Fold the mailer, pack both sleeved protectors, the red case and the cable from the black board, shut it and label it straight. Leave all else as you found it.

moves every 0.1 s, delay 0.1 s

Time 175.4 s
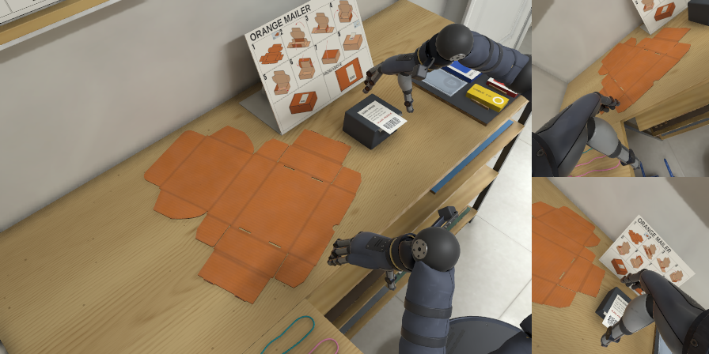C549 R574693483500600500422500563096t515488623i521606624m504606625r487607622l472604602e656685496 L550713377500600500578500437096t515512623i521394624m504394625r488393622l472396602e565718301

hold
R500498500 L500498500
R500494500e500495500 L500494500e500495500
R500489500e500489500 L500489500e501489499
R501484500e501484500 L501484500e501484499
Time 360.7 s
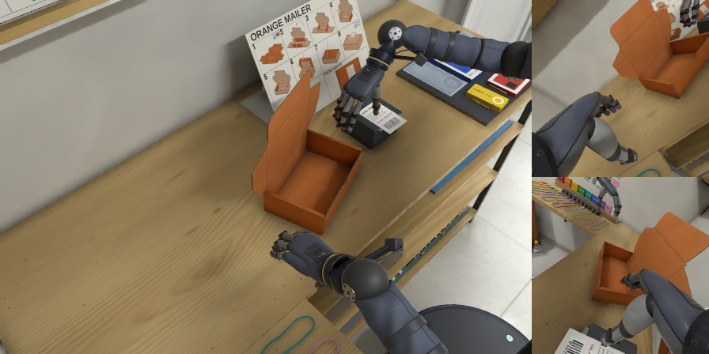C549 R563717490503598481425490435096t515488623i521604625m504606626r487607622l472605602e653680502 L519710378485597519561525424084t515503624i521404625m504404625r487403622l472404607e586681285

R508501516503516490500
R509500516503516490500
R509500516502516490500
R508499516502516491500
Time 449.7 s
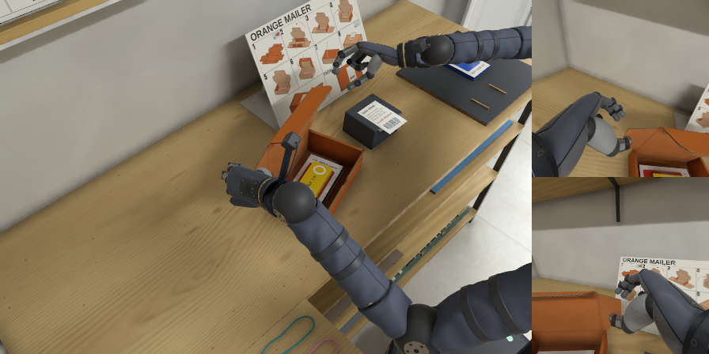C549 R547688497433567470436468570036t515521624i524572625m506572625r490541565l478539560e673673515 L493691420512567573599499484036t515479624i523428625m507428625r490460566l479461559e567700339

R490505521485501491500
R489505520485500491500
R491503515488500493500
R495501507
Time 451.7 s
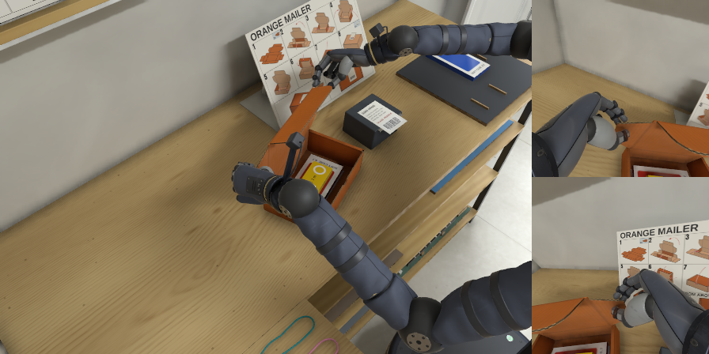C549 R535699501444567451434500575010t515534624i524560625m506557626r490541565l478539560e659672514 L495699428511567573599500485010t515466624i523440625m507441625r490460566l479461559e570703343

Rt500504500i500496500 Lt500496500i500504500m500505500
Rt500499500i500496500 Li500504500m499500500
Rt500499500i500495500 Lt500501499i500504500
R501500500500501500500i500495500 L501500500501499500500i500504500
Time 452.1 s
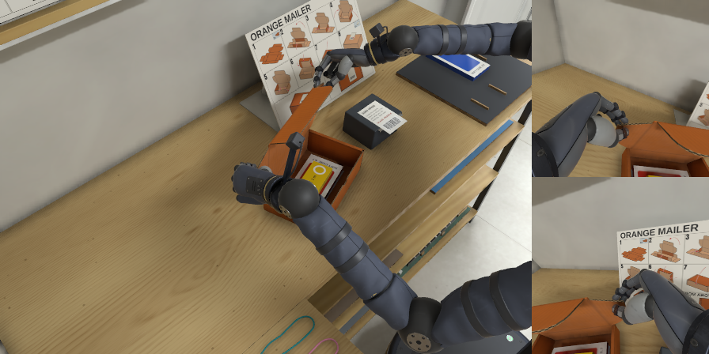C549 R535699501444567451434500575004t515537624i524555625m506558625r490541565l478539560e659672514 L495699428511567573599500485003t515463625i524445625m507444626r490460566l479461559e570703343

R505502495499506501500t501511497i499497499m500496499l501500499 L507501498502493500500t500494498i500501499m500504498
R511503490498513503500t502521492i498493496m499491496r500500497l501500497e510513495 L514502496504487500500t501483495i499505497m500509496r500500497l500500498e522516498
R514502487498517504500t503528488i497490494m499488494 L518502495505484500500t503474490i498509496m499513494e525517496
R514502487498518504500t503524489i497488494m499487493r500500497l501500497 L519502495505483500500t504474488i497511495m499516492r500500497l501500497e525515496
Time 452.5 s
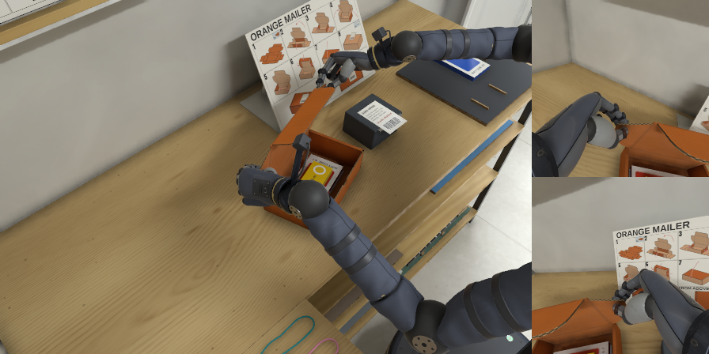C549 R537699499438565455441500581000t515540623i524552625m506557625r490541565l479539559e661675513 L497699427503565576600500495000t515461624i524448624m506444625r490460566l479461559e575706343

R512503487498517504500m499486493r500500497l501501497 L519503497505483500500t504475489r500500497e524514498
R511503486498517504500 L519504499505483500500t504476489r500500497l501499498e524513500
R509504483497517506500r500500497l500500498 L519505502506484501500r500500497l500499498e525512504
R506504480497516508500t505522490r500501497l500500498 L520505506507484502500t505478490m495517491r500500497l500500498e527511508
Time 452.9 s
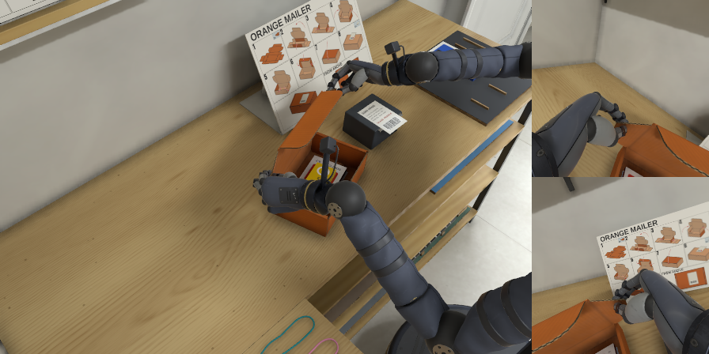C549 R543700495425560472465499594000t514542623i524552625m507557625r490541561l479540555e664685507 L504700425482559579598501521000t514458623i523448624m510444626r490460562l479460556e586712341

R503505478498516508500 L520505509508485502500l500500498e527509511
R502506478498516508500 L520506511508485502500i497513494r500499497l500499498e526508512
R501508477499514508500i496486494m499489495r499501498l500501498 L521510511507486502500t505477489m499514492l500499498e525507511
R501511475499512507500 L522513513506488503500e523506509
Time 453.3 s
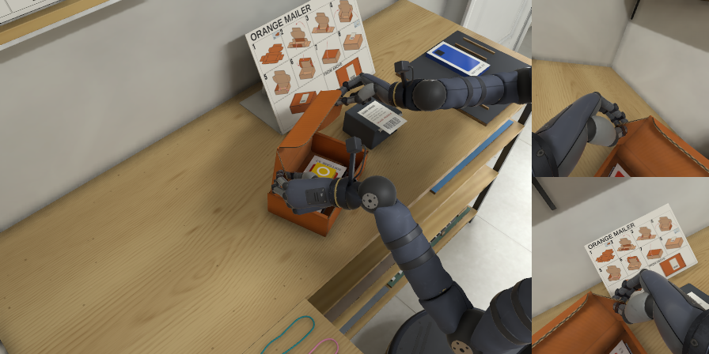C549 R545701488414549491489499599000t516542623i524554625m506554623r490541558l479540553e662697496 L512700427461549578590501544000t514459623i522447625m506446624r490459558l479460553e597716345

R501514473499511506500i497485493m499492496 L523515514505489503500m499512494r499499499l500499499e520504507
R501516472500510506500 L523517514505491502500e517503504
R504521478500505504500t502524488r500501499l500501500 L520521508504496501500t502473487r500499499e510503493
R507524484t500525488i497486494m500493497 L517525502502501500500i499512495r500499499e501502480
